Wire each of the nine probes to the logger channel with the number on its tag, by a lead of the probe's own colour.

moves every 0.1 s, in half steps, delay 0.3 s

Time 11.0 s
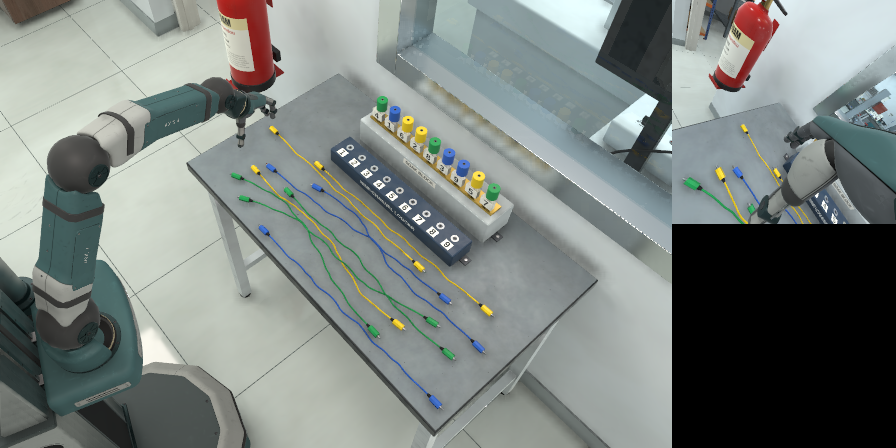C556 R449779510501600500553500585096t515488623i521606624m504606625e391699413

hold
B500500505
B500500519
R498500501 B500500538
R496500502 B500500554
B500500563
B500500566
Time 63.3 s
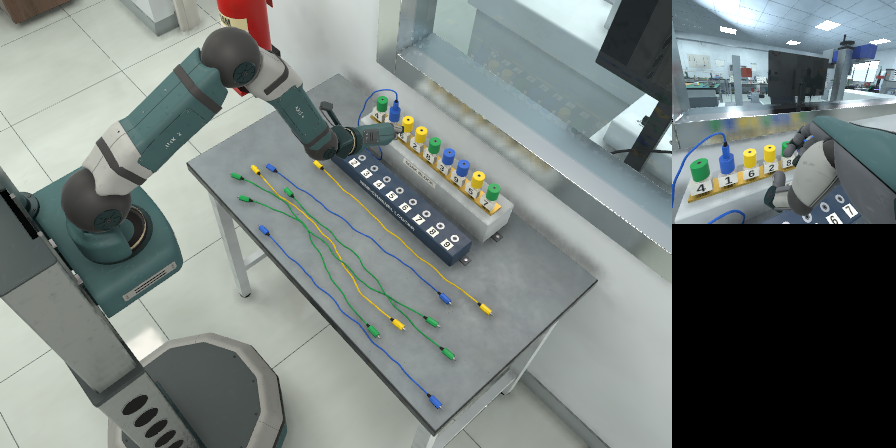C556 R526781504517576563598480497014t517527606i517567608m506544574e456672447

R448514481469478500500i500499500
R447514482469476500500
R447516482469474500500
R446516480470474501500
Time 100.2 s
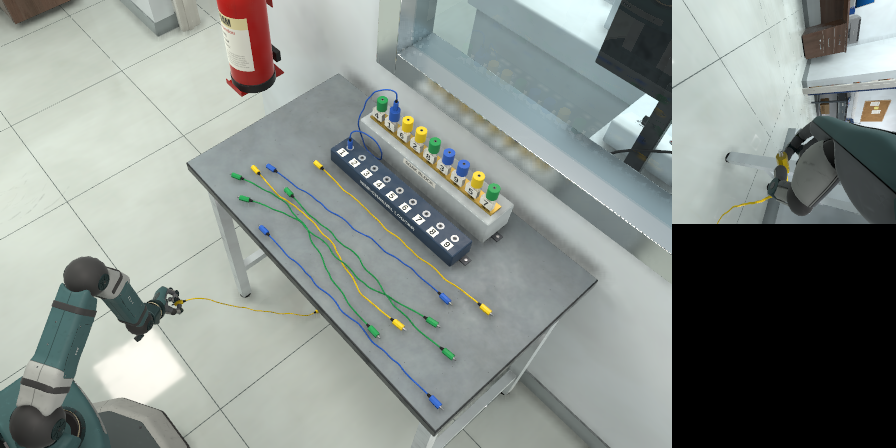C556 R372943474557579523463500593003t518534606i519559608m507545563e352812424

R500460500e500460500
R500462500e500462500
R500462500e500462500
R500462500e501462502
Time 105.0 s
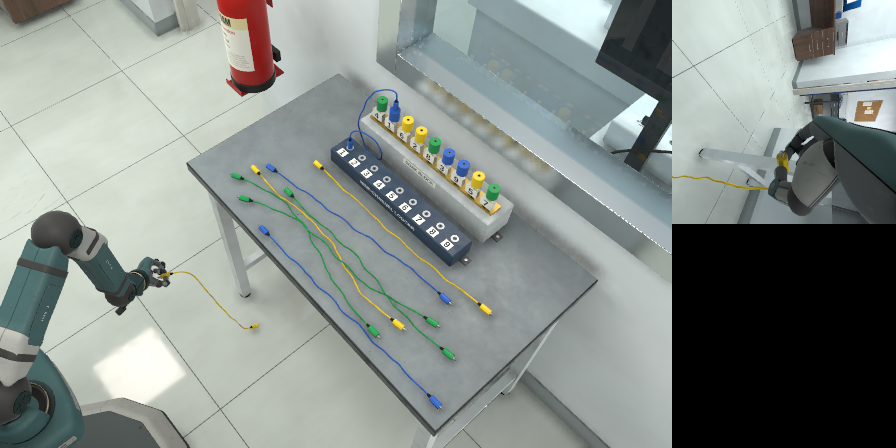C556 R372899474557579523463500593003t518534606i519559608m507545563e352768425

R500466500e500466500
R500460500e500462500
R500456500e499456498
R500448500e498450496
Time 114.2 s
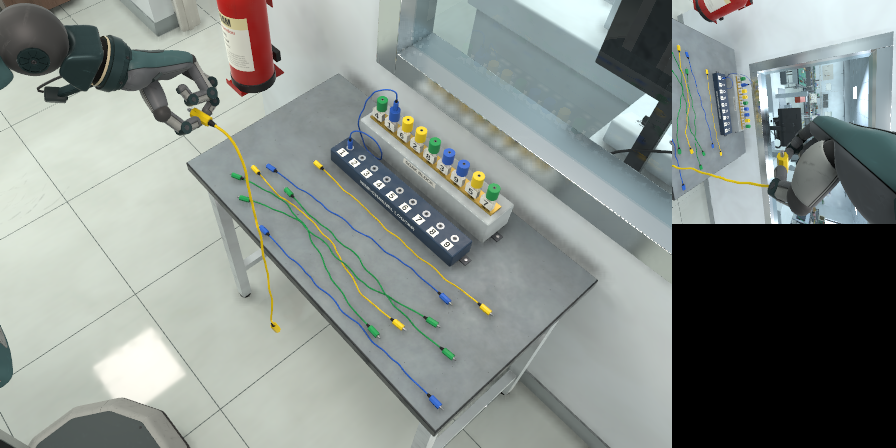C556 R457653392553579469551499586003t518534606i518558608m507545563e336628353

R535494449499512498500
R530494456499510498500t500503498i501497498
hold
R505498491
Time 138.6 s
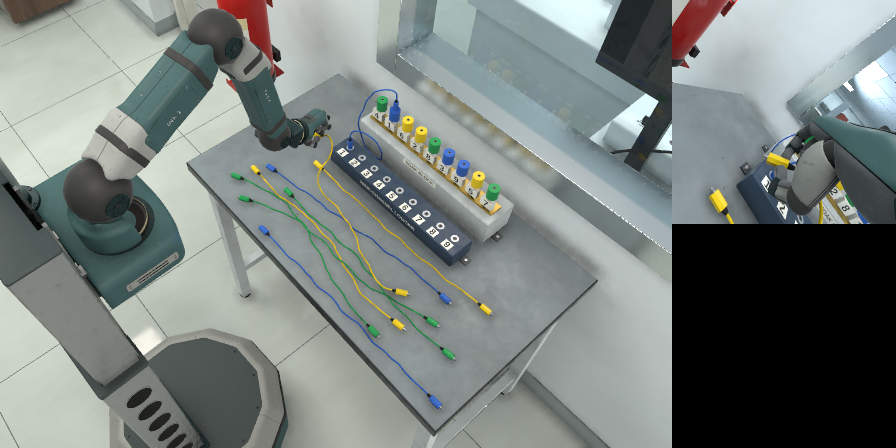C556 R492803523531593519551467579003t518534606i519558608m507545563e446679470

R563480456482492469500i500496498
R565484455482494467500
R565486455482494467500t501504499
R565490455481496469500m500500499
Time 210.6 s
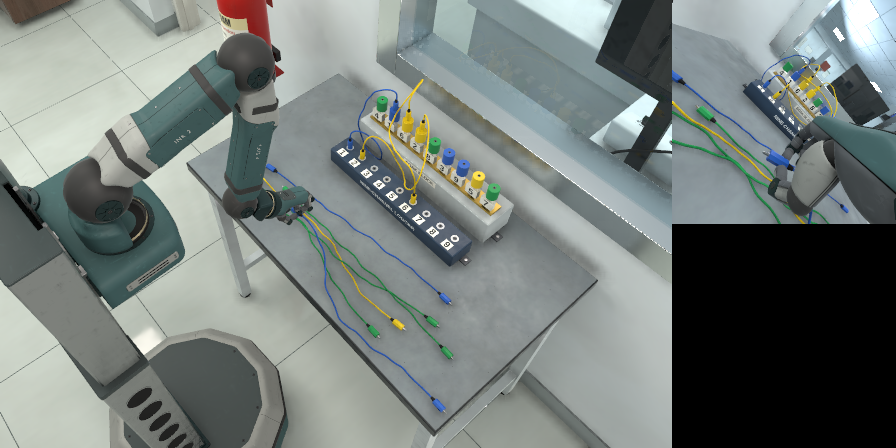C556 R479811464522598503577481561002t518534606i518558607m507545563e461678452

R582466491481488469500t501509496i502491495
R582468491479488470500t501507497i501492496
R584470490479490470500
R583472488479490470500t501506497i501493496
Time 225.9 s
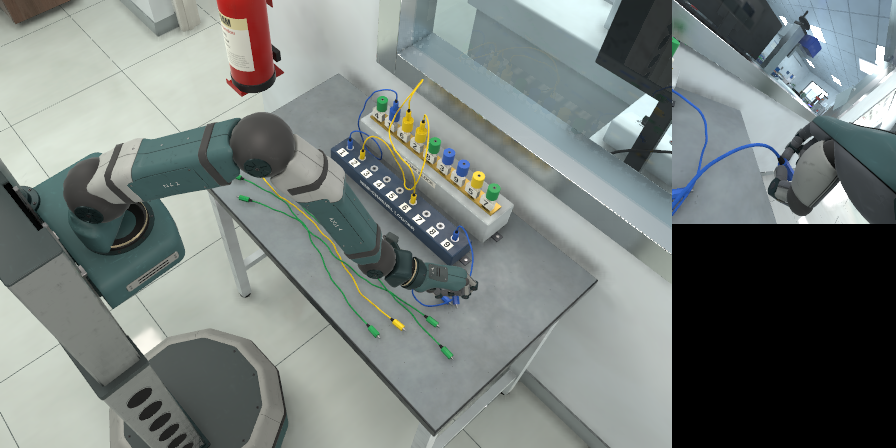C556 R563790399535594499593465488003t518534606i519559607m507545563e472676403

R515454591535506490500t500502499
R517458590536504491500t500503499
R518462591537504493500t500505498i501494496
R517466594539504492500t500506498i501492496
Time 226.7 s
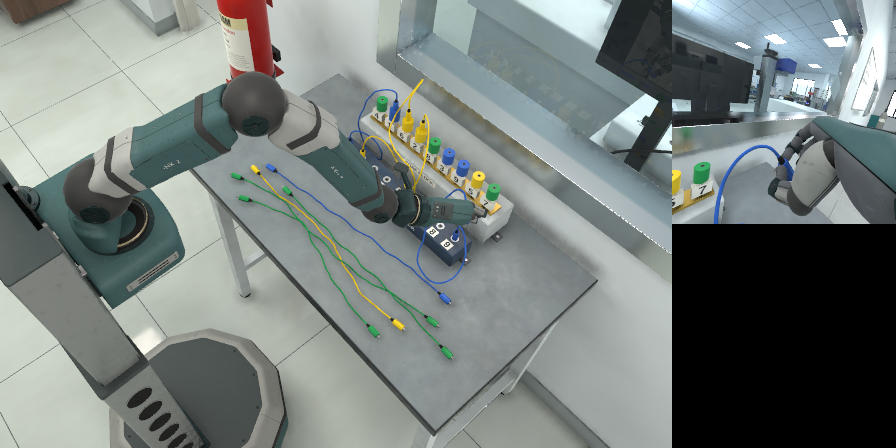C556 R571770438549577542586466461003t518534606i518558607m507545563e468670418

R517492599538500497500t500509497
R517496599538498500500
R517500599538498500500
R517502599538498501500t500507497i502491495
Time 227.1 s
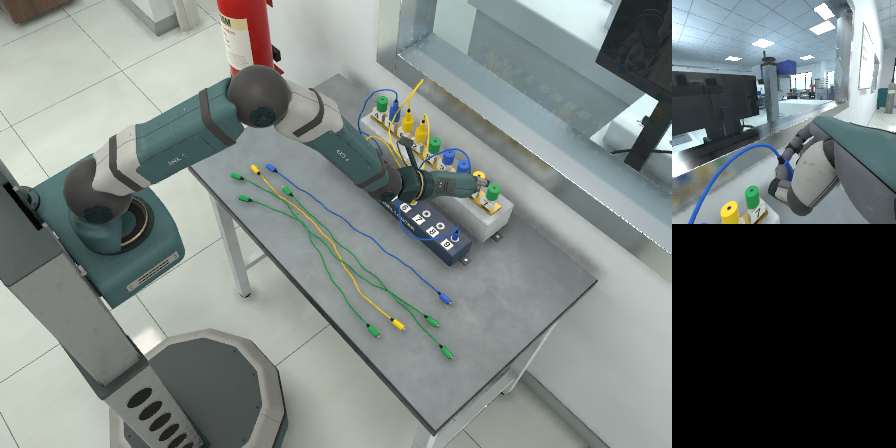C556 R574766459551561561585476453002t518534606i518558607m507545563e469673426

R518508596537498502500t500508497
R516526588532498502500t500507497
R513546572528498502500
R508566545518498500500
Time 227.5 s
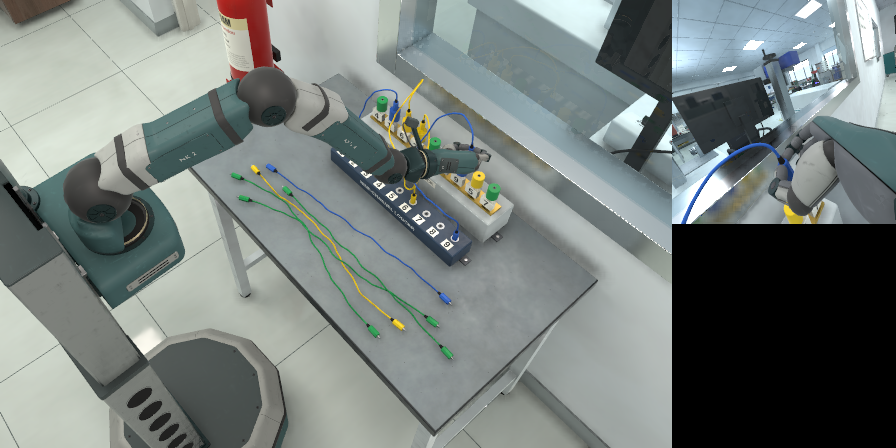C556 R578765480550542576586490449002t518534606i518558608m507545563e471682434

R502572519509500500500
R499570503
R499556498500500500500t500505499i501493496
R499532498t500502500i501495497
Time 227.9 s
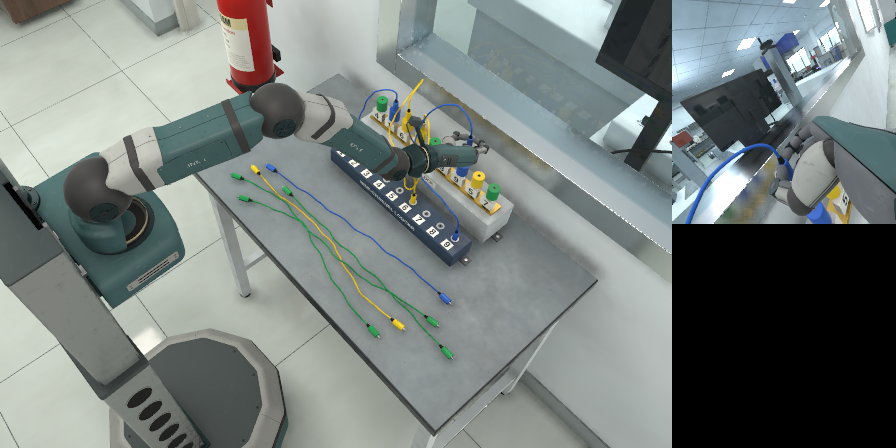C556 R581775494548530583587500450002t518534606i519558608m507545563e473697441

hold
Rm500500501
hold
hold
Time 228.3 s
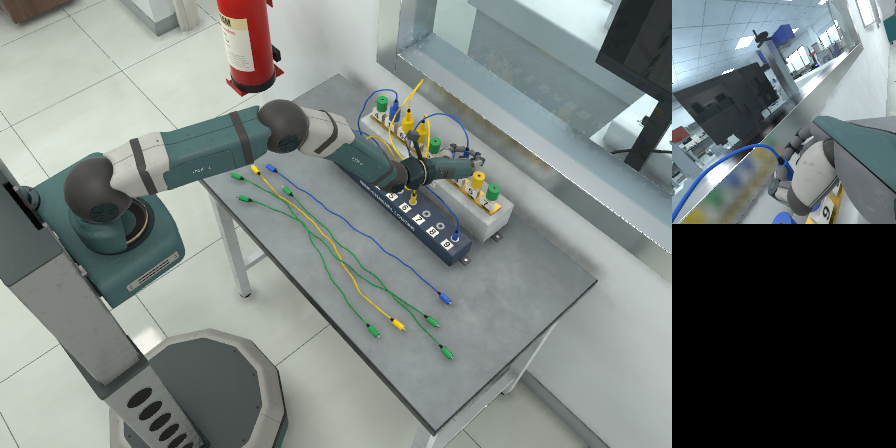C556 R580785494548529583587500450003t518533607i519558608m507545563e474708442

R502504499496500506500
R501506497495500512500
R500506496494500514500
R498506496495500513500
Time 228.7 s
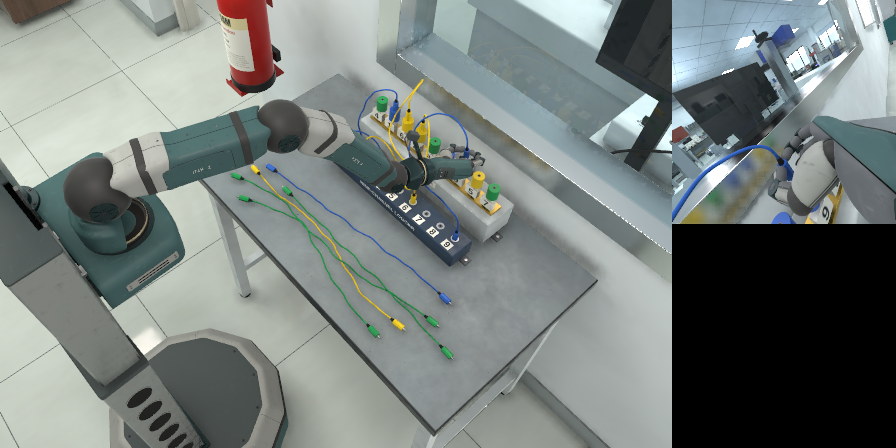C556 R580785494548530583587500450003t517533607i519558607m507545564e474708442

R499506498497500508500
R499508498
R500508500
R500508500
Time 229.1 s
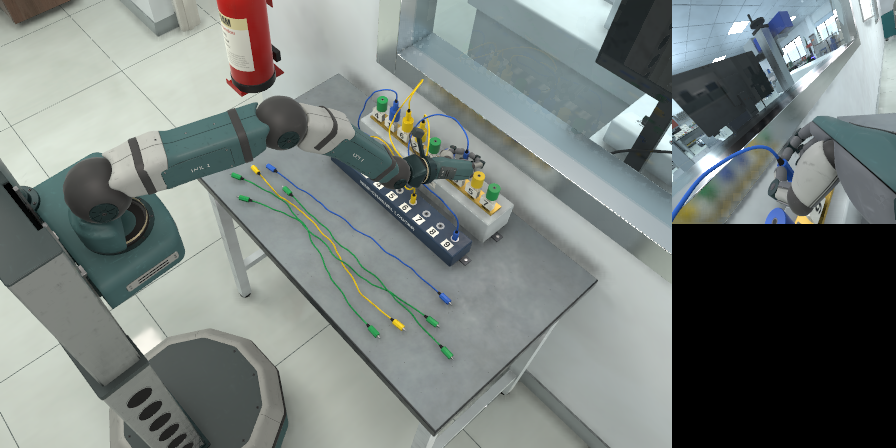C556 R580787493545537581586506450004t517533607i519558607m507545564e474705442

R500508500
R500508500
hold
Rt500505498
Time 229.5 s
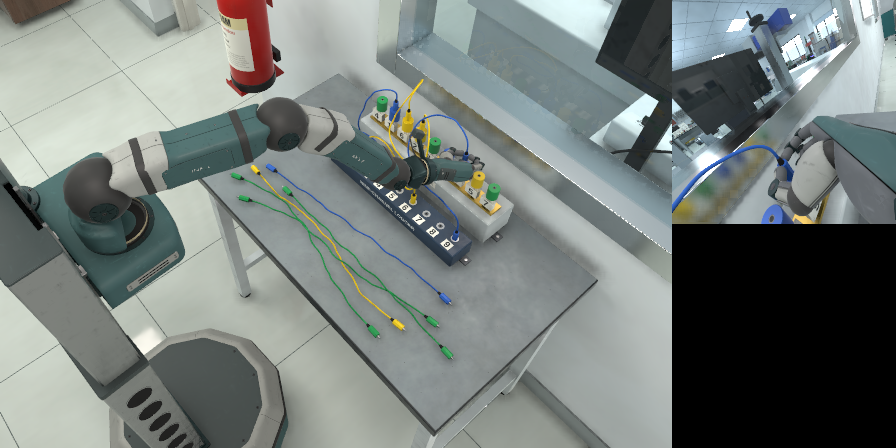C556 R580788493545538581586507450003t517533607i519558607m507545564e474706442

Rt500507497i500493496
Rt501512494i502488493m500500501
Rt502519490i503483489
R500502500t502522487i503480485m500500499
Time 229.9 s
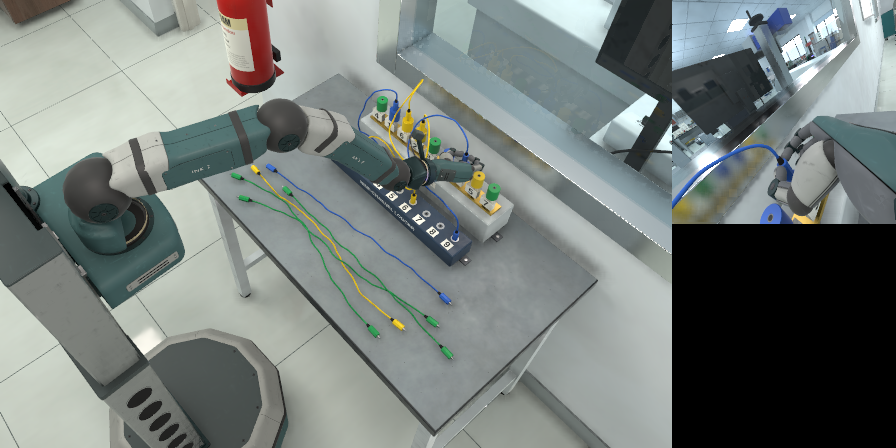C556 R580789493545537581586507450003t518533607i519558607m507545564e474707442

R502502499t502519490i500482488
R499510498t503521488i502480485
R496516500t504522487i504479484
R496520502
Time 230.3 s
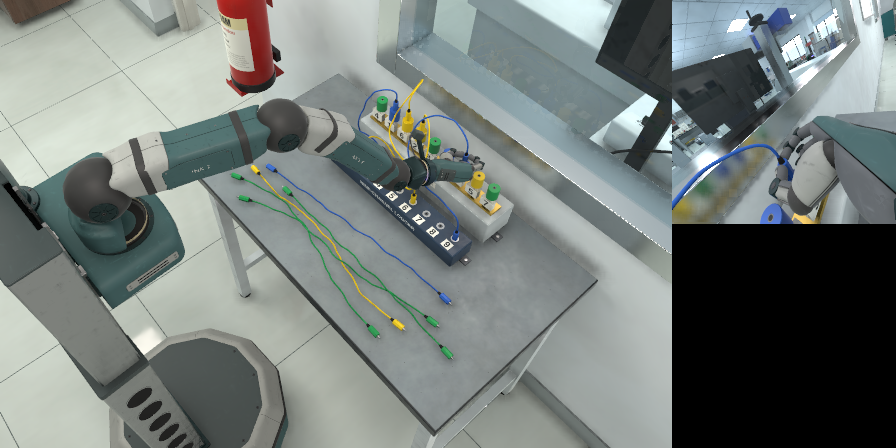C556 R580789493545537581586507450002t517535606i520558608m507545564e474707442

R496522502
R494526501
R494524501
R494522501
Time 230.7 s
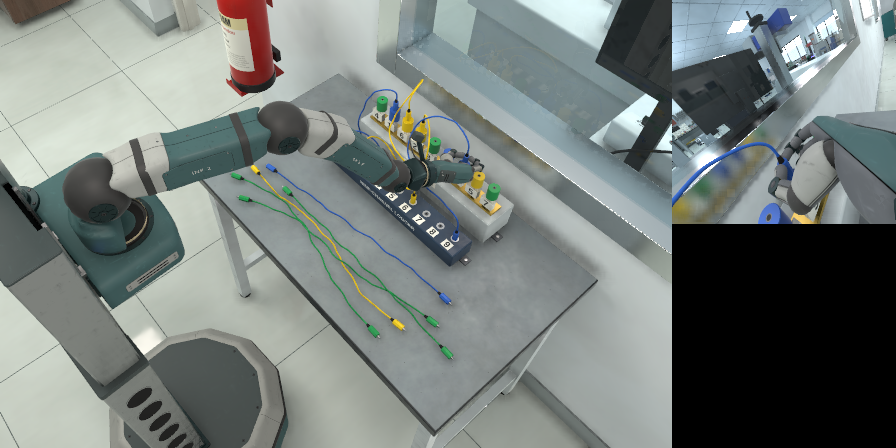C556 R581790493545537581586506450001t519535606i519558608m507545563e475708442

Rt502522486i504479485
hold
hold
R497508499
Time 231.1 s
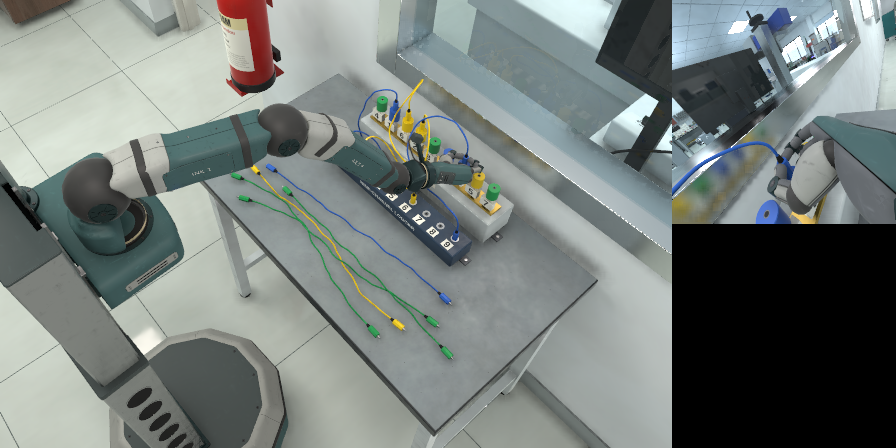C556 R580791493545537581586505450002t519535606i519558608m507545563e475710442

R499498498t501517490i503483489
R499496498t500506497i501494497
Rt500499500i500501500
Rt500496500i500503499
Rt501495500i500505499
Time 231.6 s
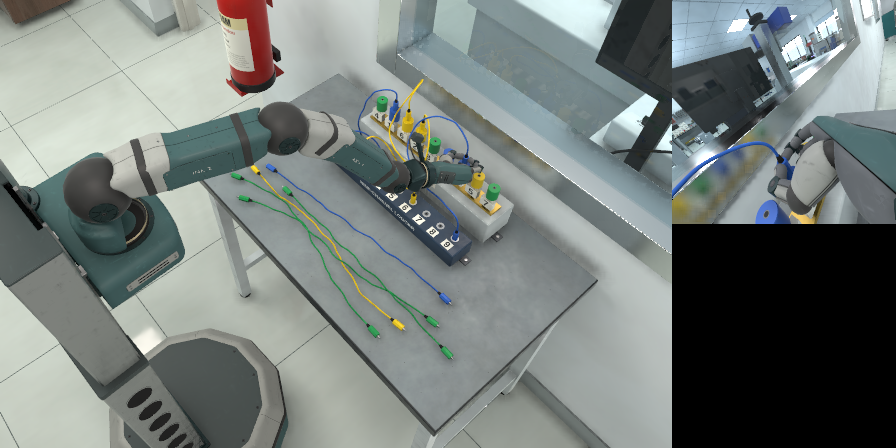C556 R580791493545538581586506450002t519535606i519558609m507545563e475709442

Rt500492502i499507499m500499505
Rt499496500m500498507
Ri499502500m500498508
R498498496i499500500m500500506
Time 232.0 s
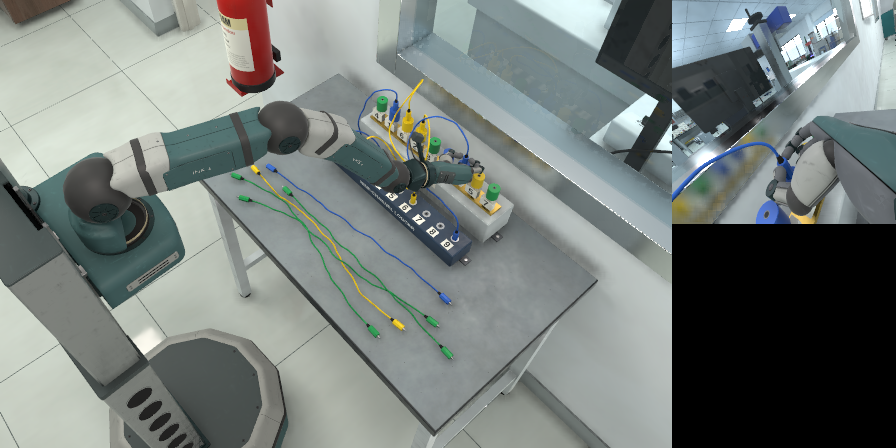C556 R580791493545538581586507450006t519532606i519561608m507545563e475708442

R490486480500502500500t499500500m500501504
R479468461500504500500
R473440453500504500500m500500502
R467420456498504501500
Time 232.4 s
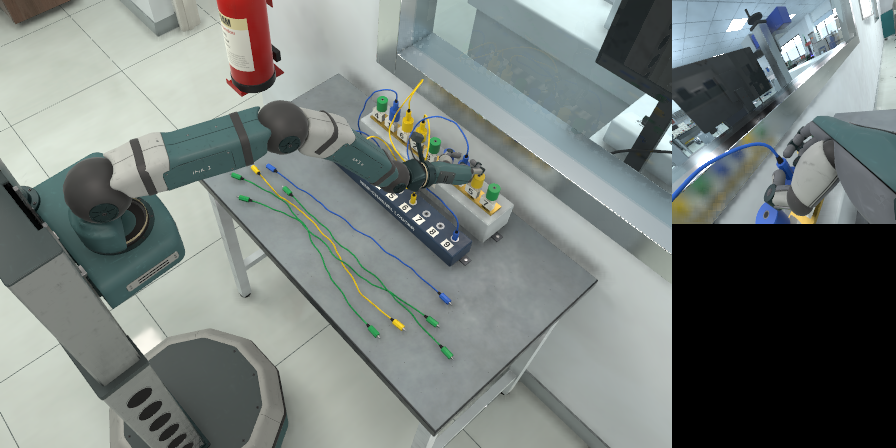C556 R580790492545538581586507449012t518528606i517566608m507543572e475708442

R448424467490498503500
R424442481479492503500
R409472500474486506500
R402498514470482508500
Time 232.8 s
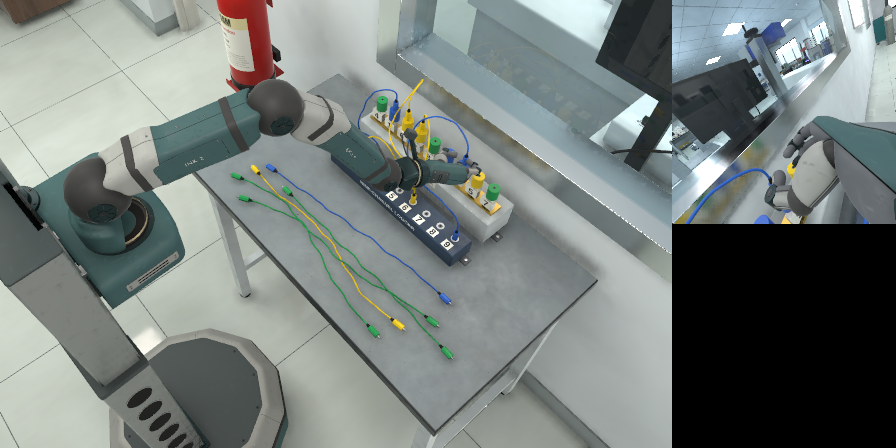C556 R574777483547539579584506447012t517527606i517566608m507543574e473692438

R401514521468478507500
R400520524468476507500
R403520525470476506500
R405520524471474505500
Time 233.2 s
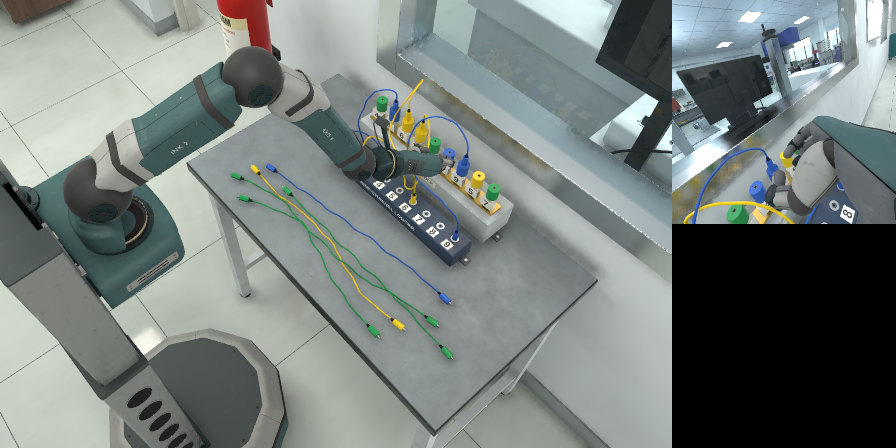C556 R555773482538555575589500455012t517527606i517566608m507543574e466674437

R407522523471474505500
R405524524471472505500
R405530524473472504500
R405536524475472503500
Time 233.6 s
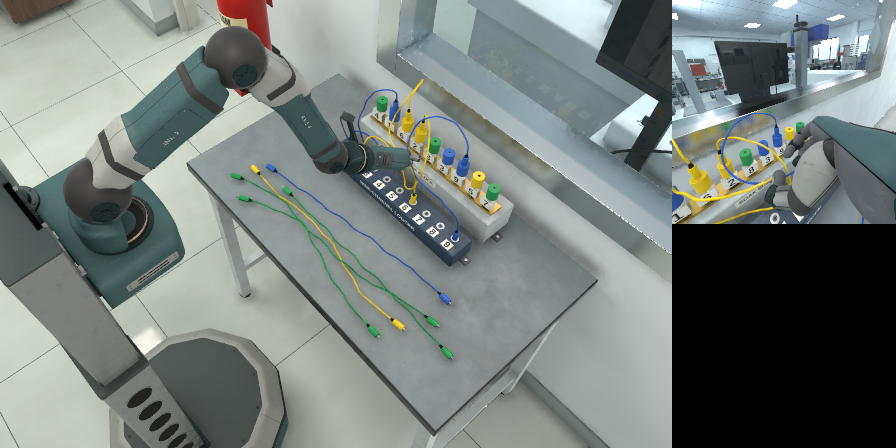C556 R534778486523571566596495472012t517527606i517566608m507543574e460666440

R405544524476472505500
R407548523478470504500
R407554523479470503500
R410560521481472502500
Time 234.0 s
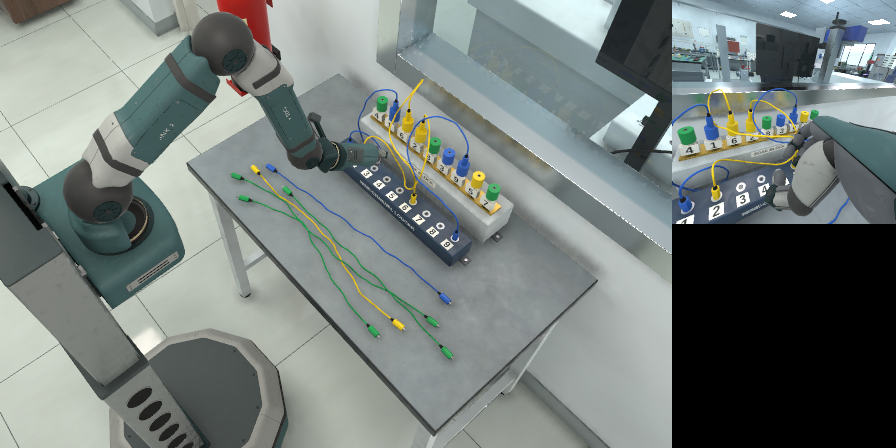C556 R514785489509583554600494492012t517527606i517566608m507543574e455662444

R415566521485474501500
R418574518487474502500
R422578518489476501500
R426580518489478501500
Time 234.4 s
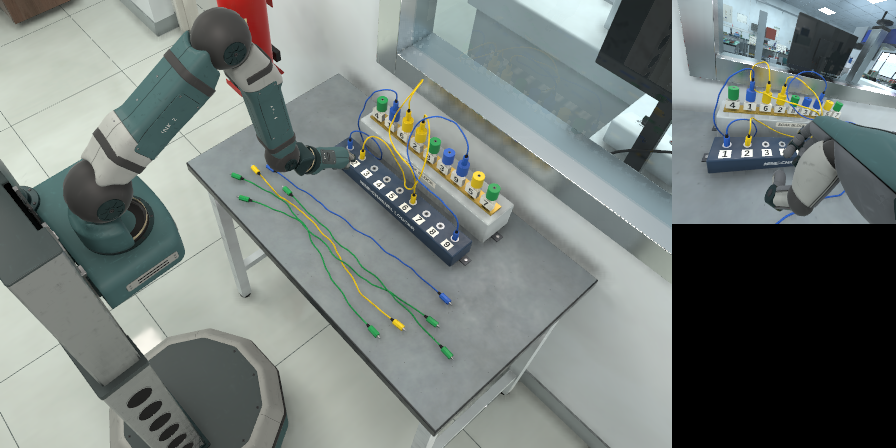C556 R495797493498591542599496514012t517527606i517566608m507543574e453665451

R428580517491478500500
R428580517491478500500
R438570515494482501500
R452554512496486500500
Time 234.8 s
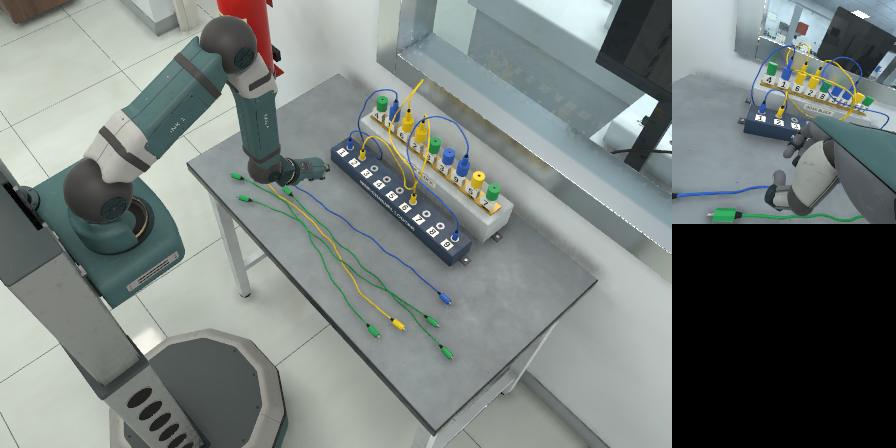C556 R479814496491594533595498531012t517527606i517566608m507543574e453677461

R471530505497492499500
hold
R498500501
hold
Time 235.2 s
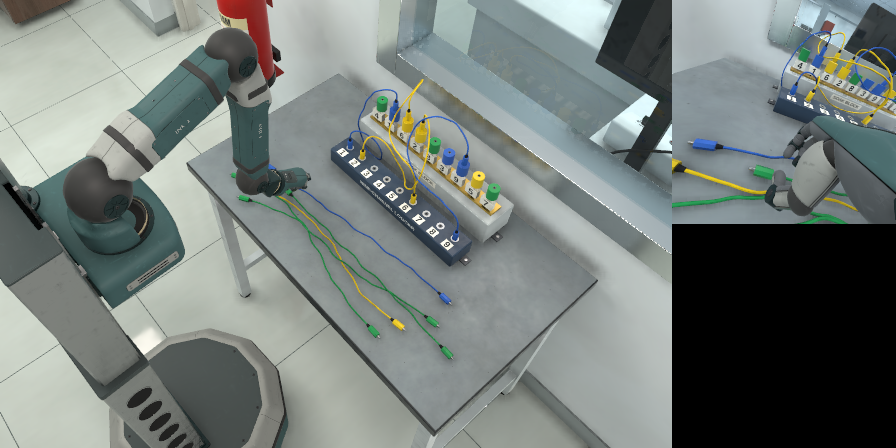C556 R467828498487595527591500542012t517527606i517566608m507543574e452690470

R501502502498500501500
R502520508497496499500
R505536515497494499500
R503540512
R503532505
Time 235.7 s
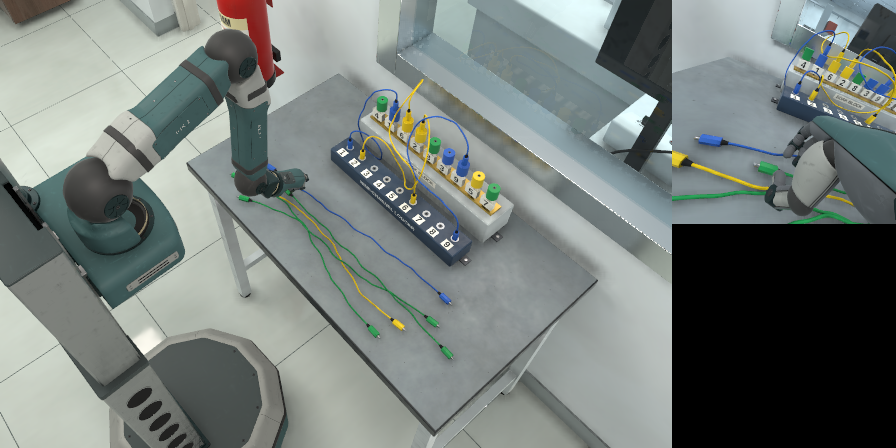C556 R467828498487595527590500543012t517527606i517566608m507543574e451691471

R500518500
hold
Rt500505500i501495500
hold
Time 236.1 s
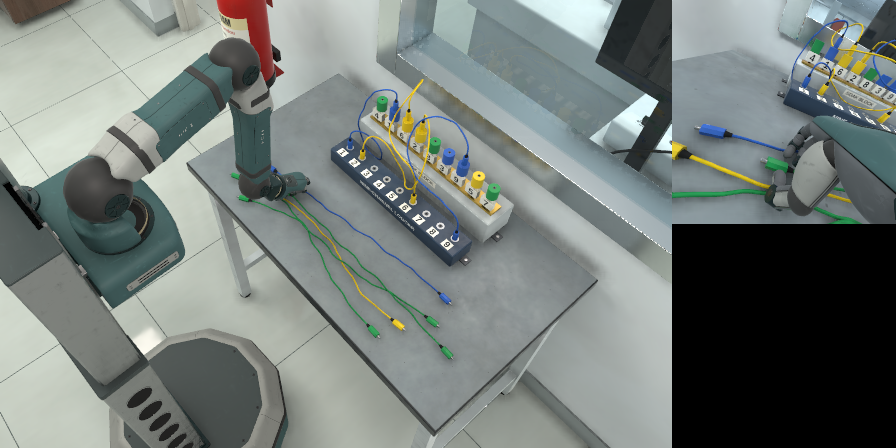C556 R467836500487596525589500545012t517527606i517566608m507543574e452698473

hold
Ri500496500
hold
Rt500502500
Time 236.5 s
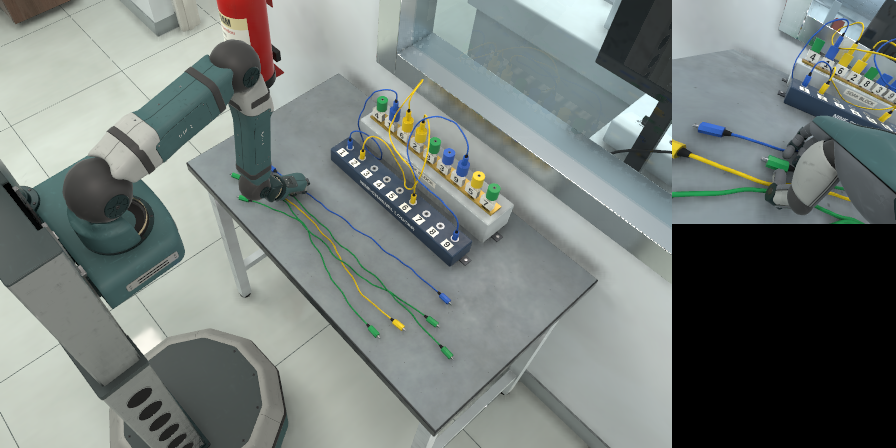C556 R467836500487596526589500545008t518530606i518563608m507543574e452698473

Rt499500500i500499500
Rt500505498i501493497m500500498
R499502498t501511494i503488493m500500497
Rt501514493i503486492m500500497
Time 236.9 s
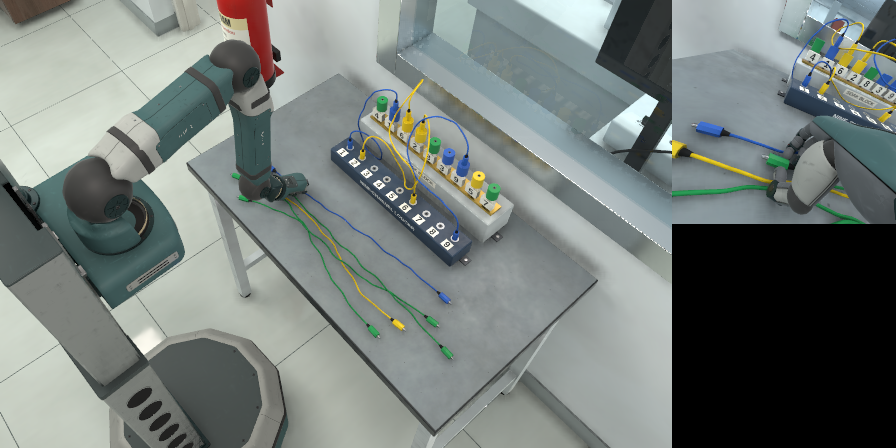C556 R467836500487596526589500545005t518532606i518560608m507543574e452698473

Rt501511495i502489495m500500497
Rt500509496i500491496m500500497
Rt500508497i500493497m500500497
R500502500t500506498i500494498m500500497
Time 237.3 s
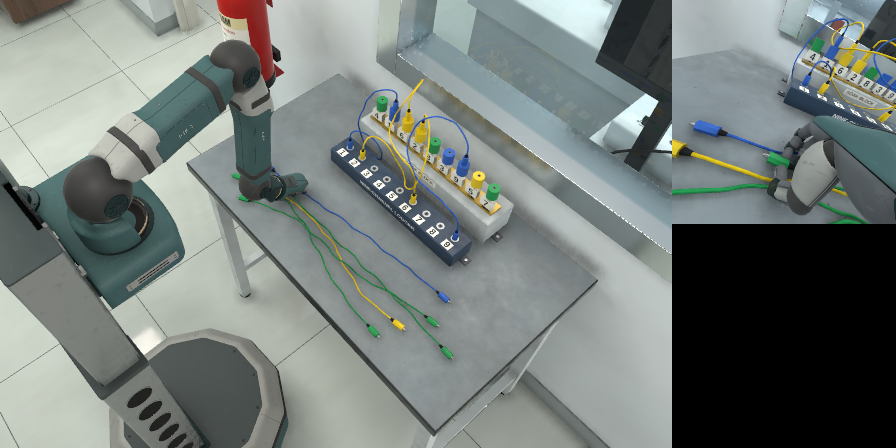C556 R467836500487596526589500545001t518534605i520557606m507543572e452698473

Rt500505498i501495498m500500497
R500498500t500503499i501497499m500500497
R502474499499498498500t500502499
R507446496498498496500t500503499m500501499
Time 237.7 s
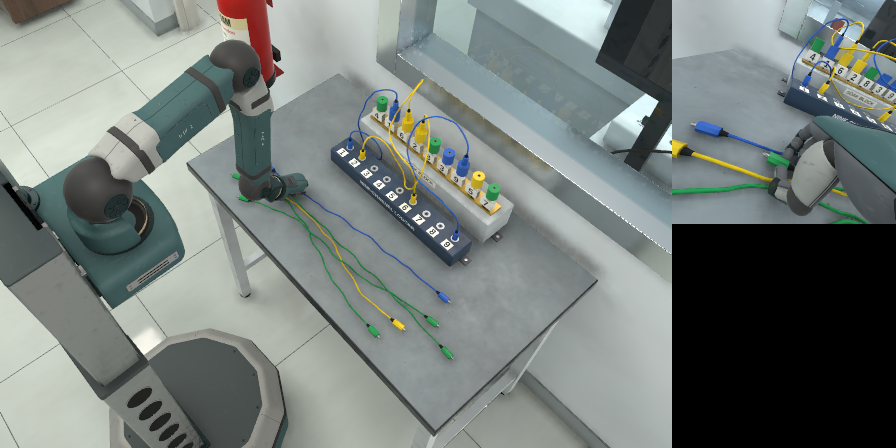C556 R467836500487596526589500545001t518534606i519557607m507543568e452698473

R522424491497494490500t500505498i501494498
R540420485496490482500t500507497i501492497m500501499
R557432479492488475500
R566446477490486471500m500501498
